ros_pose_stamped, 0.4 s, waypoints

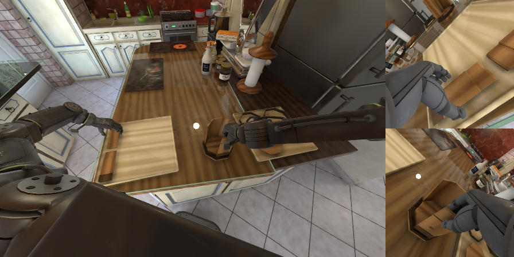R 443 -20 160, 0 -1 -100, 87 49 0, 3, tips 12 31 105, 19 47 105, 5 47 105, -9 36 47, -18 35 42. L 384 567 29, 0 -1 -100, -49 87 -1, 68, tips 12 1 104, 18 -79 105, 4 -80 105, -10 -80 102, -22 -78 91. Base. Head 18 52. Camera 125 25 611, 58 19 -79, 31 -95 0
right_pose: {position: {x: 0.4430, y: -0.0202, z: 0.1601}, orientation: {x: 0.504, y: 0.864, z: -0.003, w: 0.004}}
right_gripper: {position: 0.0030}
right_thumb: {thumb_x: 0.0117, thumb_y: 0.0312, thumb_z: 0.1047}
right_index: {index_x: 0.0191, index_y: 0.0467, index_z: 0.1048}
right_middle: {middle_x: 0.0049, middle_y: 0.0468, middle_z: 0.1054}
right_ring: {ring_x: -0.0089, ring_y: 0.0357, ring_z: 0.0467}
right_little: {little_x: -0.0183, little_y: 0.0350, little_z: 0.0424}
left_pose: {position: {x: 0.3838, y: 0.5669, z: 0.0288}, orientation: {x: -0.255, y: 0.967, z: -0.003, w: 0.000}}
left_gripper: {position: 0.0679}
left_thumb: {thumb_x: 0.0125, thumb_y: 0.0009, thumb_z: 0.1043}
left_index: {index_x: 0.0179, index_y: -0.0794, index_z: 0.1049}
left_middle: {middle_x: 0.0037, middle_y: -0.0796, middle_z: 0.1051}
left_ring: {ring_x: -0.0104, ring_y: -0.0802, ring_z: 0.1024}
left_little: {little_x: -0.0224, little_y: -0.0778, little_z: 0.0906}
base: {forward: 0.0000, left: 0.0000, turn_left: 0.000}
head: {pan: 0.312, tilt: 0.909}

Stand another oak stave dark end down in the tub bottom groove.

right_pose: {position: {x: 0.4432, y: -0.0210, z: 0.1415}, orientation: {x: 0.504, y: 0.864, z: -0.003, w: 0.005}}
right_gripper: {position: 0.0000}
right_thumb: {thumb_x: 0.0124, thumb_y: 0.0435, thumb_z: 0.1006}
right_index: {index_x: 0.0191, index_y: 0.0417, index_z: 0.1028}
right_middle: {middle_x: 0.0044, middle_y: 0.0403, middle_z: 0.1024}
right_ring: {ring_x: -0.0091, ring_y: 0.0359, ring_z: 0.0464}
right_little: {little_x: -0.0179, little_y: 0.0349, little_z: 0.0424}
left_pose: {position: {x: 0.3832, y: 0.5668, z: 0.0170}, orientation: {x: -0.255, y: 0.967, z: -0.002, w: 0.000}}
left_gripper: {position: 0.0392}
left_thumb: {thumb_x: 0.0126, thumb_y: -0.0085, thumb_z: 0.1043}
left_index: {index_x: 0.0178, index_y: -0.0677, index_z: 0.1049}
left_middle: {middle_x: 0.0037, middle_y: -0.0713, middle_z: 0.1051}
left_ring: {ring_x: -0.0103, ring_y: -0.0737, ring_z: 0.1024}
left_little: {little_x: -0.0231, little_y: -0.0710, little_z: 0.0921}
base: {forward: 0.0000, left: 0.0001, turn_left: 0.000}
head: {pan: 0.311, tilt: 0.907}
